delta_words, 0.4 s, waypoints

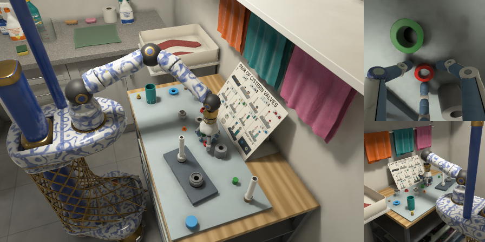R 127 948 828, 0 100 -1, 84 0 -54, 51, tips 0 -33 146, 29 17 146, -29 17 147. Base. Camera 1815, 0 70 72, 100 0 0

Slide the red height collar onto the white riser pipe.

R right 1 up 1 near 1 cw 1 close 8t500505500i496498500m505498500 B500500500
